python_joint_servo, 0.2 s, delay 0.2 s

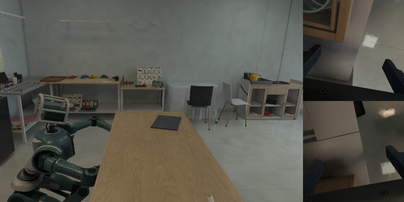R joints 82 32 -89 98 -100 96 -19, 460 -145 616, -1 -15 -99, -100 9 0, 110. L joints 90 50 -100 95 -98 86 -50, 491 293 621, 2 15 -99, -100 9 -1, 110. Torso joints 101. Base. Camera 468 -1504 1577, 16 95 -25, 99 -16 2
right.servo_j([1.429, 0.564, -1.558, 1.706, -1.752, 1.667, -0.336])
right.gripper.move(0.110)
left.servo_j([1.579, 0.881, -1.738, 1.663, -1.705, 1.503, -0.869])
left.gripper.move(0.110)
torso.move(0.101)
base.move(0.000, 0.000, 0.000)

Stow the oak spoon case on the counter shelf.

right.servo_j([1.398, 0.638, -1.566, 2.082, -1.740, 1.710, -0.084])
left.servo_j([1.590, 1.115, -1.767, 2.060, -1.746, 1.524, -0.702])
torso.move(0.102)
